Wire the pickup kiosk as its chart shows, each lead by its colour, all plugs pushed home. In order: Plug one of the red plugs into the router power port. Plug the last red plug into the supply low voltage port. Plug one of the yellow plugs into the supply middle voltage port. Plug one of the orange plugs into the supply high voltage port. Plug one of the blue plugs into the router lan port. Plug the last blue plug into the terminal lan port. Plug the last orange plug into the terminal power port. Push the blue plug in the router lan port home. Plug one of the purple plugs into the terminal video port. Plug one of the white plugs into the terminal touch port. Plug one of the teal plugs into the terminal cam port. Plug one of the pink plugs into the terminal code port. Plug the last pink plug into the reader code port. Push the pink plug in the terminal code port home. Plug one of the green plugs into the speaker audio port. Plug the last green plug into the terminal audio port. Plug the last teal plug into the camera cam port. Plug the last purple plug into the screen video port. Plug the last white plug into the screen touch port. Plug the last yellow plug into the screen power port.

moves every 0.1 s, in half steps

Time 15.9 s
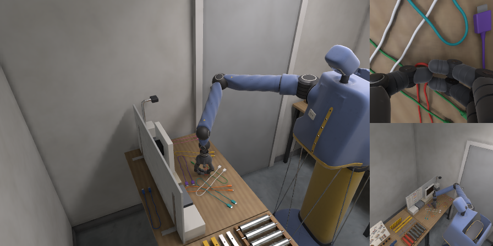C534 R526845594500600502401499510000t500490658i515505659m485506660e561707681

R504492493
hold
hold
hold
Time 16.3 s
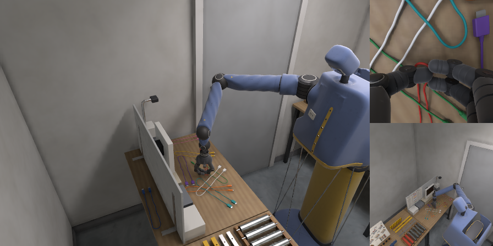C534 R526844593499600502400499509000t500490658i515505659m485506660e561706681

hold
hold
hold
hold
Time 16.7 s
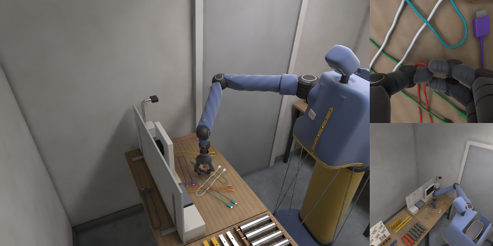C534 R526844593500600502400499509000t500490658i515505659m485506660e561707681

hold
hold
hold
hold
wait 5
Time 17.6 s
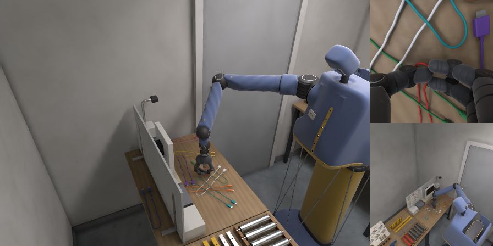C534 R526844593500600502400499509000t500490659i515505659m485506660e561707681

hold
hold
R504496487500498500500
R507494471500496500500
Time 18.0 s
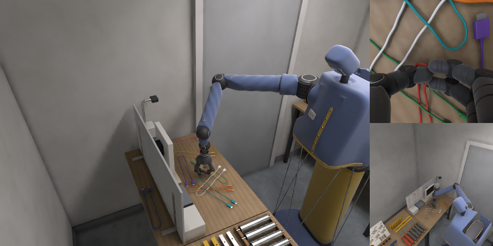C534 R526844591500600502400500508000t500490659i515505659m485506660e561707680

R509490451500492500500e484496458
R513488436501488501500
R513488430501484501500
R515490430501482499500
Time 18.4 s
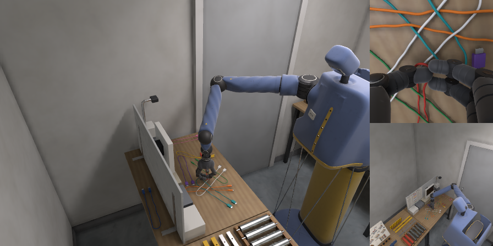C534 R528842578499600502400499499000t500490659i515505659m485506660e557706670

R514490431500480500500e483496441
R514490431500480500500
R514488431500478500500
R515488430500478500500
